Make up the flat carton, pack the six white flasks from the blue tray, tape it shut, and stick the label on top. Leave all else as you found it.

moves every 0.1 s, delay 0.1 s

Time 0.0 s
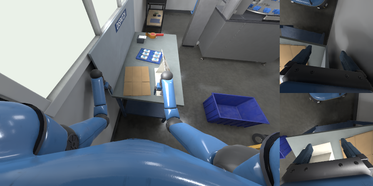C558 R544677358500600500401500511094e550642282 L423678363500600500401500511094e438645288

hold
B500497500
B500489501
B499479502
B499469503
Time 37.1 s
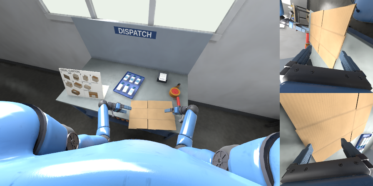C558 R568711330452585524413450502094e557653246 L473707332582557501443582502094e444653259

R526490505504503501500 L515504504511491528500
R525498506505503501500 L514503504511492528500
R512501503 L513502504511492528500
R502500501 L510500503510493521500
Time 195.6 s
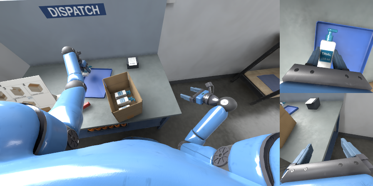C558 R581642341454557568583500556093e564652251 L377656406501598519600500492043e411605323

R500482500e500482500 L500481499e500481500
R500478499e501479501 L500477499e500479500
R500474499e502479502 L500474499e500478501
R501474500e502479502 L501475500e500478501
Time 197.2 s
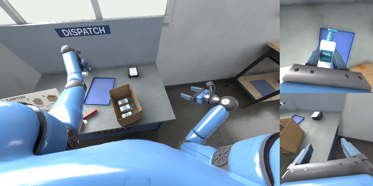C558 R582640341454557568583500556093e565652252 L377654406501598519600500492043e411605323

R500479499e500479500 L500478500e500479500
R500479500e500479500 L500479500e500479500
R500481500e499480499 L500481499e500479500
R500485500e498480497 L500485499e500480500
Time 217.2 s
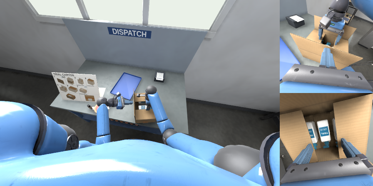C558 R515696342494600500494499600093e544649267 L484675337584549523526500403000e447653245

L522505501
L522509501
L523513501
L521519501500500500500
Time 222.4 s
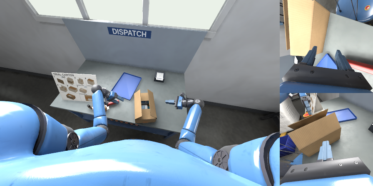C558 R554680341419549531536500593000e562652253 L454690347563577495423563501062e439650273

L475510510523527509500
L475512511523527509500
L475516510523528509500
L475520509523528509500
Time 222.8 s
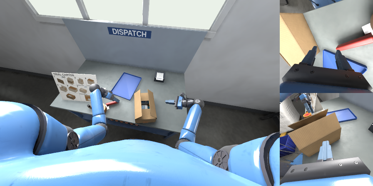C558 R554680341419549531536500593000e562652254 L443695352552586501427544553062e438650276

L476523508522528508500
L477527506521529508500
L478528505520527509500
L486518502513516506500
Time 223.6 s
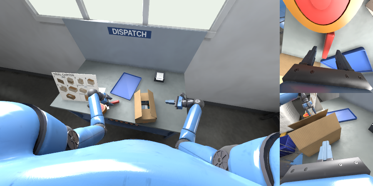C558 R554680341419549531536500593000e562652254 L428710356540591513469500595062e436650275

L500501500
L501509500
L501517501
L501519501
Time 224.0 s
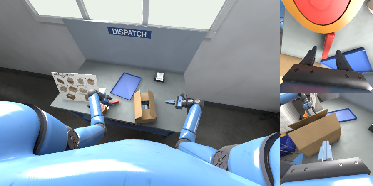C558 R554680341419549531536500593000e562652254 L429713356541590513469500595062e436649275

L501518501
L500515500
L500511500500499501460
L500505500500499501460
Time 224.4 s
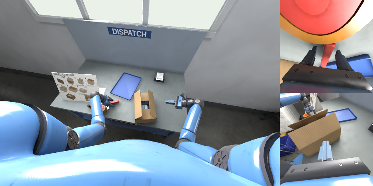C558 R554680341419549531536500593000e562652253 L429720356541590513469500595062e435649277

L500501500500500500460
L499500500501500500460
L499499500500500500460
L500499500500500500470
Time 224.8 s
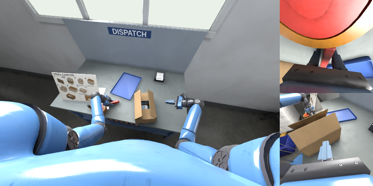C558 R554680341419549531536500593000e562652254 L429722356540591514468500595031e435649277

L500499500
hold
L500498500
L500494500
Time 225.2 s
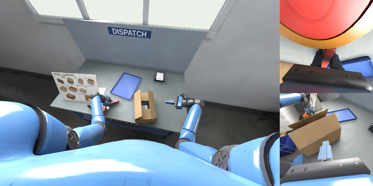C558 R554680341419549531536500593000e562652253 L429721356540591514468500595026e435649276

L500486500
L499472500
R498496501502499500540 L502460498500501500500
R487480507514496501540 L517459488502502495500
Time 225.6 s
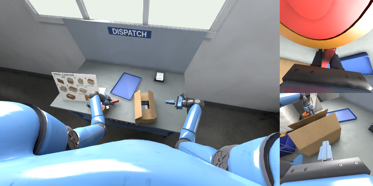C558 R554680341419549531536500593000e562652253 L429715356541590515468499595026e436649275

R474463513526493502540 L532462479505503490500
R468454514530492502540 L537463475507504487500
R467452513531493502540 L538462475507505487500
R467453513532493502540 L538462475506506488500
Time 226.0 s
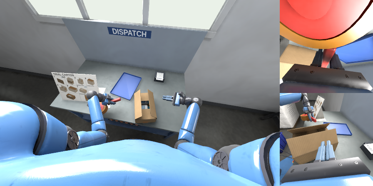C558 R544666346415536537528471592013e560652252 L440698349553583519471496596026e440652264

R467454514532492502540 L538463475506506488500
R468453514531493502540 L538463476506506488500
R468453513531493502537 L538462476505506488500
R468453512531493502500 L538461475505506488500
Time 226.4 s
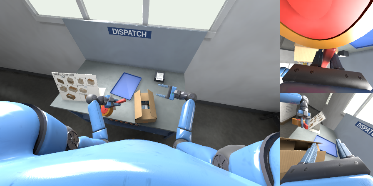C558 R530646352410516540519432570071e558652254 L457682339569569522477491597026e446653252

R468453512531493502500 L538461475505506488500
R468454511531493502500 L537462475506505488500
R468454511531493502500 L536462474506505487500
R469454510530493502500 L535461473505504487500
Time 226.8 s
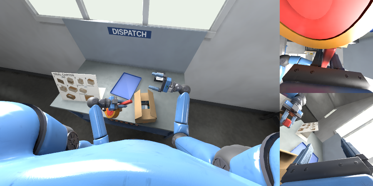C558 R513622358405493531516405528093e557649267 L475663326583551522483486598026e450652238

R471458509528494502500 L534460473505503487500
R482475505517497502500 L534459472506503486500
R494491501506499501500 L533459471507503486500
L531458470507503485500
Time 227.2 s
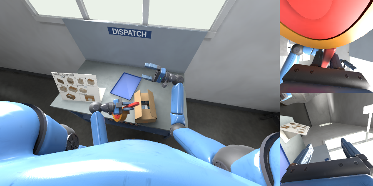C558 R503609361404483520517401497093e556646274 L489648316592534521485481597026e451651228

L530458469507504484500
L529458468507506483500
L528459467507507481500
L527460464505509479500
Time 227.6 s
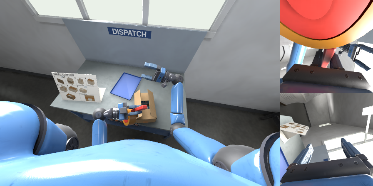C558 R503608362404482520517402496093e555646275 L502630303598508517486474596026e447646216

L526462461503510477500
L523468461500511477500
L520474462497511477500
L514482472496508483500
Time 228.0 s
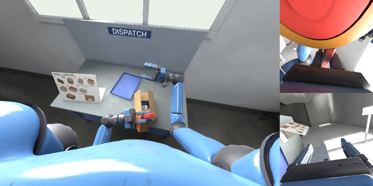C558 R503608362404482520517402496093e555646275 L515612284595469500492475596026e428642211

L506493488497504493500
L501499498
hold
hold
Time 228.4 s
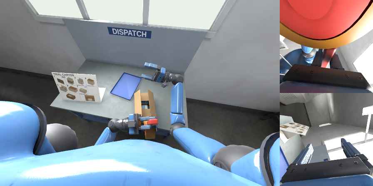C558 R503608362404482520517402496093e556646275 L518609279591459496495479598026e424642213

R500501499 L500501500
R500506499e500506500 L500505500e499506500
R500512500e500513501 L500511500e498513501
R500518500e500518501 L500517500e498518501
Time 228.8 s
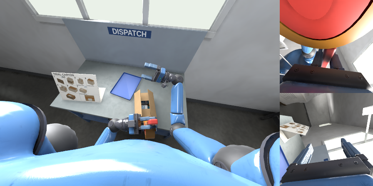C558 R503609361404482520517402496093e555646275 L517610279591459496494479598026e424642213

R500522500e500520499 L500522500500500499500e498519500
R500524500e500520499 L501523500e498520500
R500523500e500520499 L501522499500500500500e499520500
R500521499e500520500 L500520499e500520500
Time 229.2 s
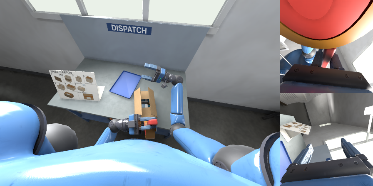C558 R503610361404482520517402496093e555646274 L518611279591458497494479598026e423642213

R500519499e500520500 L500519500e500520500
R500518500e500519501 L500517500e500520500
R500518500e500519501 L500518500e500520500
R500519500e500520501 L500519500e500520500
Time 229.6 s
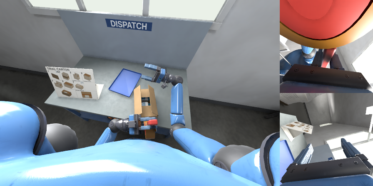C558 R503610361404482520517402496093e555646274 L518611279591459497494479598026e423642213

R500519500e500520500 L500519500e500520500
R500519500e500520501 L500517499e499520500
R500520499e500520500 L500519499e499520500
R500519499e500520500 L500519500e500520500
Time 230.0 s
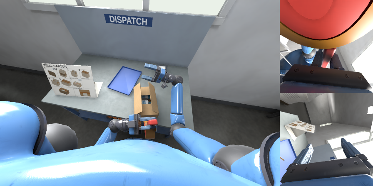C558 R503610362404482520517402496093e555647274 L518611279591459497494479598026e423643212

R500519500e500520500 L500519500e500520501
R500518500e500519501 L501516500e500520501
R500513500e500519502 L501512500e500520501
R500506500e500512502 L500506500e500513500
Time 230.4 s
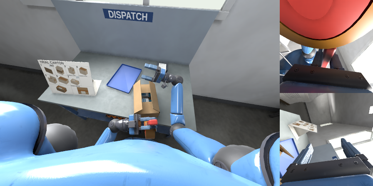C558 R503610361404482520517402496093e555646274 L518611279591459497494479598026e423642213

hold
L500499499
hold
hold
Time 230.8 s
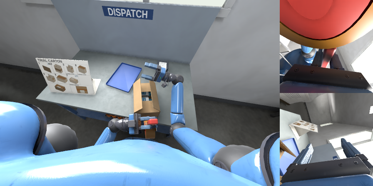C558 R503608362404482520517402496093e555646275 L518609279591459497494479598026e423642213

R500503499
R499515499
R499525500
R500519500
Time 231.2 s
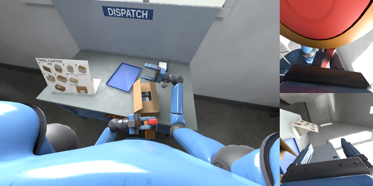C558 R503611361404482520517402496093e555646274 L518610279591459497494479598026e423642213

hold
hold
hold
R492512500 L500498501
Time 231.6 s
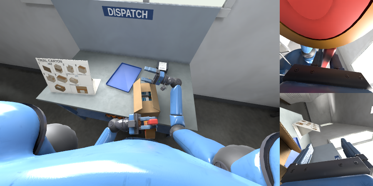C558 R503616361404482520517402496093e555647273 L518610279591459497494479598026e423642213

R486525500500499499500 L501498502500500499500
R492528500499499497500 L501498502
R502526501499500495500 L501498502500500499500
R507526502498500492500 L501498503
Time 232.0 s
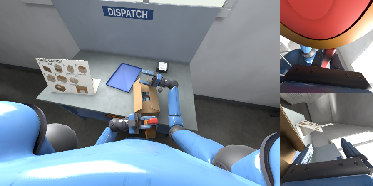C558 R500624362403484519515401497093e554647272 L518609280591458497494479598026e424642214

R505530502497500488500 L501500504500500499500
R498532502497500485500 L499506507501500499500
R493532502497500485500 L497510510
R493526501497500488500 L497507511501500500500
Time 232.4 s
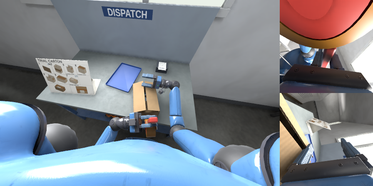C558 R502635362402500519500400500092e554647273 L518610282590457496494478597026e425643215

R496519501498500492500 L499503511
R498512500499500496500 L501500510
L501499510
L500499508
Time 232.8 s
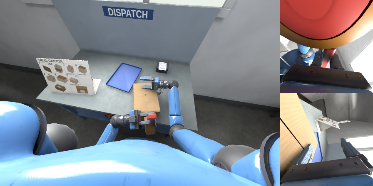C557 R500642363403513519487401502092e555647273 L518612286590457496494480598026e429645217

L500500504504499500500
hold
L500499502
L500497503
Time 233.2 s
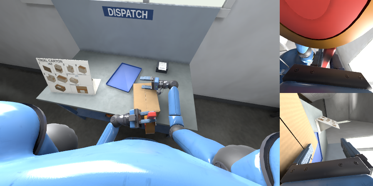C557 R500642363403513519487401501092e555647273 L518613287590457497494481598026e430645218

L500490504504500500500
L500481505503500500500
L500477506502499500500
L500477506502499500500
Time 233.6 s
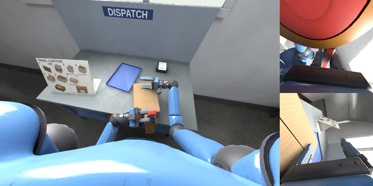C557 R500642363403513519487401502092e555647273 L517609288590457498494483598026e430646218

L500482507501499500500
L500487509501500500500
L500489510500500499500
L499490511500499499500
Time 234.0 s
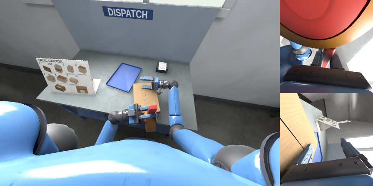C557 R500642363403513519487401502092e555647273 L517601291590457500494487599026e432647221

L499492512500499500500
L500494513500500500500
L500494514500500500500
L499496516499499500500
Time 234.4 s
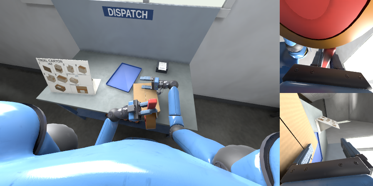C557 R500642363403513519487401501092e555647273 L517598295590456502494492600026e434648224

L498497525496499500500
L498498535495500500500
L498499540495500500500
L498500541495499499500
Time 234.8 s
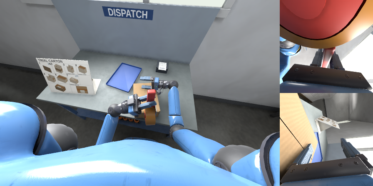C557 R500642363403513519487401501092e555647274 L516596305590456507494504600028e439651231

L498500541496499499500
L498500541496499499500
L498499541496499499500
R500504500 L498501540497499500500
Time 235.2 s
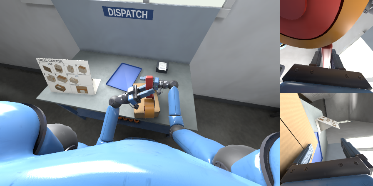C557 R500642363403513519487401501092e555647273 L515596321589456513495519598030e444653243

R501499500 L498503538496499500500
R507494501 L497505536496499500500
R535493503 L498505535496499501500
R558496504 L498505533496499501500
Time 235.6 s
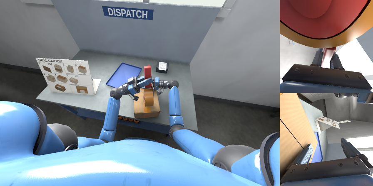C558 R502641363403514519487401502093e555647273 L514595337588457517494526596026e447653255

R545505503 L499505529496500500500
R518511502 L500505525497500500500
R503509501 L498504524497499500500
L497505524497499500500
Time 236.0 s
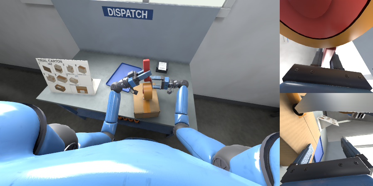C558 R518642364403513519487401502092e560646275 L513596349589458520494532594026e448652265

L498505525497500500500
L500506526496500500500
L499508529494500500500
L498510533492499500500
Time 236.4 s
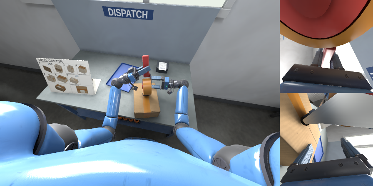C557 R519642364403513519487401502092e561646276 L513597359588459522494538592026e450651273

L498512535492499500500
L498512536492499500500
L498513536492500500500
L499513535493500500500
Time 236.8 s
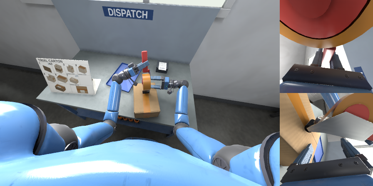C557 R519642364403513519487401502092e561646276 L512600374588462529495552585026e450648282

L499512534493499500500
L498512534493499501500
L498512534494500501500
L498512533494500500500
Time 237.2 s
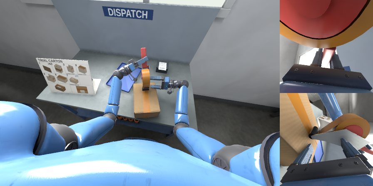C557 R519642364403513519487401502092e561646276 L511603388588466534495564577026e451644292

L499512532494499500500
L499512531495499500500
L499512531495500500500
L498512531496500500500
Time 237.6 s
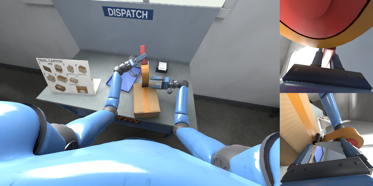C557 R519642364403513519487401502092e561646276 L510608402587469538496573569026e451638301

L498512531496499500500
L499511531496499501500
L499508528499500501500
L499506523
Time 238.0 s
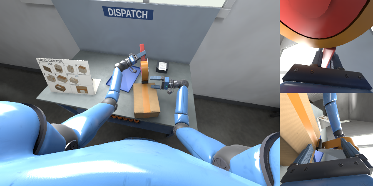C557 R519642364403513519487401502092e561646276 L509612415587473541496580561026e451630312

L499508513
L500511502
L501506492
L502497486
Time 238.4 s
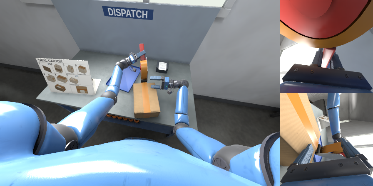C558 R519642364403513519487401503092e561646275 L508616420587472540496578563026e451625317

L502492489498500500500
L501493496497500499500
L501503499
L501514500
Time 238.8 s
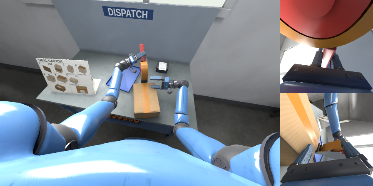C558 R519642364403513519487401503092e561646275 L509614416587472540495576564027e451629313

L502520500
L501520500
L501520501
L501517499496501500500
